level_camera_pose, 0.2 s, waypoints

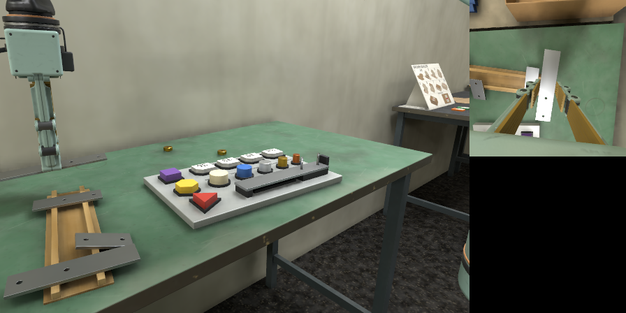R -381 204 644, -4 100 0, -47 -2 88, 43. Base. Camera 1153, 0 31 95, 100 0 0
R405551411496600500453498588043 B500500500

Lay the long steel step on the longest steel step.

R432546413500600500456500590031
